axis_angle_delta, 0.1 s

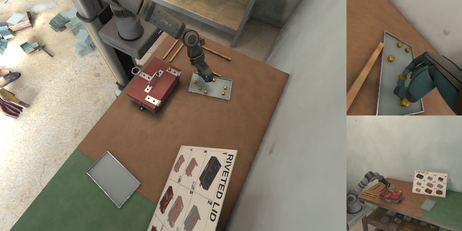R 572 -82 21, 2 -1 -100, 96 -28 2, 4, tips 15 26 90, 15 50 91, 6 37 55. Base. Camera 677 -536 702, -19 29 -94, 86 52 -1

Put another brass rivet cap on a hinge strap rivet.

position: -3.4 -1.9 5.6; rotation: 0.00 0.00 -1.00 10.5; gripper: 0.2; thumb: 0.0 0.1 -0.1; index: 0.0 -0.2 -0.1; middle: 0.0 0.0 -0.1
